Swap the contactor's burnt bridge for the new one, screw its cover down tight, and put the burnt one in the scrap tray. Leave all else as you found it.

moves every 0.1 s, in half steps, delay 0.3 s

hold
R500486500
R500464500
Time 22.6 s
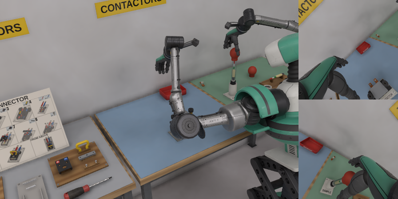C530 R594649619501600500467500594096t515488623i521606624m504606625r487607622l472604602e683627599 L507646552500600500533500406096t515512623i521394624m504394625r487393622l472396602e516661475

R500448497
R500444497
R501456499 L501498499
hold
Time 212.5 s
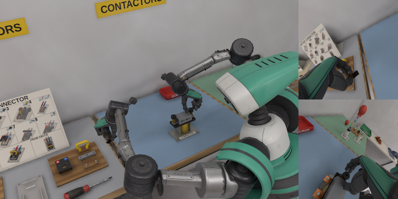C530 R531691549500600500580500560032t514523624i524570625m506571625r490540566l478539560e587626557 L437691504500600500577500436007t515465624i524442625m506444625r490457556l478458551e477651406

R501498501501382499500
R501498501501382499500
R500498500501382501500e610580544
R501498501500382500500
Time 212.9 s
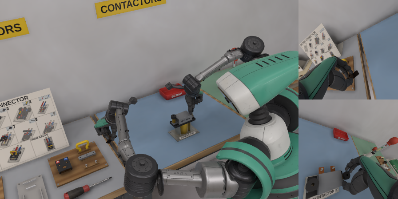C530 R531691549500600499511500599032t514523624i524570625m506571625r490540566l478539560e600626561 L437691504500600500577500436007t515465624i524442625m506444625r490457556l478458551e477651406

R503502503500382500500
R503502503500382500500t501504501i500496501m500495500
R501502501500384500500t501509501 Lt503489497i498507497
R501502501500402500500t501505500i500495500m500495500
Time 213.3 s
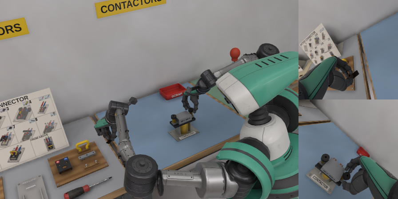C530 R531691549501600500435501576032t514523624i524570625m506571625r490540566l478539560e620639569 L437691504500600500577500436007t515465624i524442625m506444625r490457556l478458551e477651406

R499500501499444501500t500506500i500494500m500495500
Rt500504499i499496499m500498499
R500500500499498501500t500510497i499495498m500497498r500500498l501501498
Rt501516495i499494498m500495498r500500497
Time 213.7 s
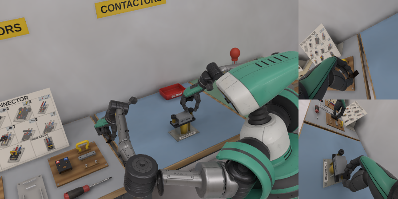C530 R531691549500600501401500513022t515529625i524565626m506566626r490540566l478539560e635652570 L437691504500600500577500436007t515466624i524442625m506444625r490457556l478458551e477651406

Ri499494498m500495498r500500497l501500497
R499498501500504500500i499493498m500494498r500500497l501500497
R500500500499534499500r500500497e492484500
R500500500499574499500r500500497l500500498
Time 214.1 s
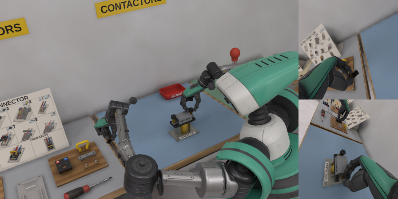C530 R531692549500600500401500510019t515530624i524563625m506565625r490541564l479540558e637653570 L437691504500600500577500436007t515466624i524442625m506444625r490457556l478458551e477651406

R499500499500604500500r500500497l500500498
R499500499500614500500e419434500
R499500499500618500500r500501497l500501498 Lt501488497m500504498
R500500500500618500500
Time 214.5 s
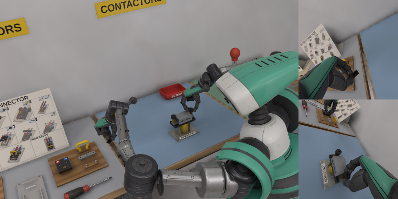C530 R531692549501600500409501541018t515530624i524563625m507564625r490540560l479539555e634650570 L437691504500600500577500436007t515466624i524442625m506444625r490457556l478458551e477651406

R499500499500618500500e383440477
R500500500500618500500r499501499l500501499
R501500499500616500500e400448458
R501502499500616500500e414454455
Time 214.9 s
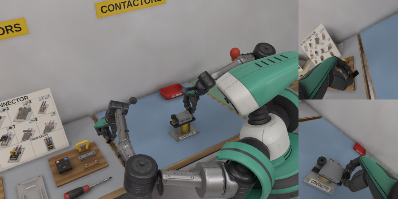C530 R531692549500600500466500594018t515530624i524563625m507564625r490541557l479540552e616638569 L437691504500600500577500436007t515466625i524442625m506444625r490457556l478458551e477651406

R501500499500616500500r500501499l500501499e427458451
R501500499497618500500
R501500499499618501500e451500478
R501500499497616500500
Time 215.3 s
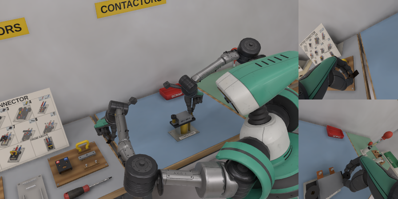C530 R531692549500600500545500589018t515531624i524564625m507564625r490542557l478541551e596628562 L437691504500600500577500436007t515465625i524442625m506444625r490457556l478458551e477651406

R503500497500616500500
R503500497499616501500e493514507
R503500497499616501500
R503500497499616501500
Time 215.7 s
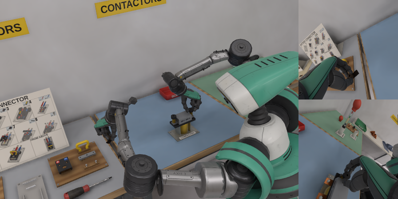C530 R531691550500600500596500529018t516531624i524564625m507564625r490542556l478542551e586626557 L437691504500600500577500436007t515465625i524442625m506444625r490457556l478458551e477651406

R503500497499616501500
R503500497499616501500
R503500497497616503500e576528541
R503500497497616503500e591546548
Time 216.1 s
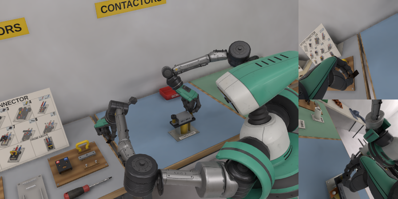C530 R531692550501600501587500452018t516530624i524563625m507563625r490542556l478542551e586629559 L437691505500600500577500436007t515465625i524442625m506444625r490457556l478458551e477651406

R503500497499618501500e604550544
R503498497500618503500e611542531
R503498497500618503500e613544521
R503500497500616503500e613550513
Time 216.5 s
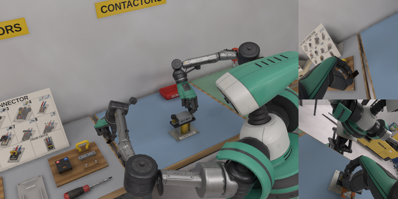C530 R531692550501600500526500403018t515529624i524562625m506563625r490542556l478542551e599634566 L437691504500600500577500436007t515465625i524442625m506444625r490457556l478458551e477651406

R501498499500616503500
R501498499501616504500t502514496i499495498m500495498r500501500e593544496
R500498497501596504500t501506498i499498499m500498499
R499498499501564504500t500499500i500499500m500499500r500499500
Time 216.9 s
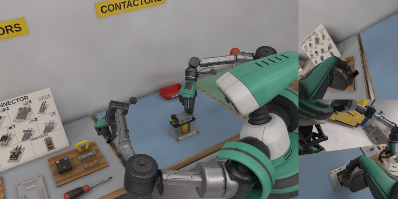C530 R531692549502600500449501414018t514530624i524562625m506564625r490542556l478542551e620643571 L437691504500600500577500436007t515465625i524442625m506444625r490457556l478458551e477651406

R499498499500532503500t500498500i500501500m500501500r500499500
Rt500498500i500501500m500501500
R500498500500504500500t501498500i500502500m500502500
Rt501497500i500504500m500504500
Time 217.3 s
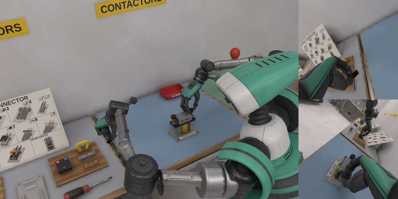C530 R531692549501600500411500454020t514529624i524563625m507565625r490543556l478542551e634649570 L437691504500600500577500436007t515465625i524442625m506444625r490457556l478458551e477651406

Rt501496500i500505500m500504500r500499504l500498503
Rr500499503l500499503
R501500499500486500500i500503500r500499507l501498506
R501498499500446500500l501500504
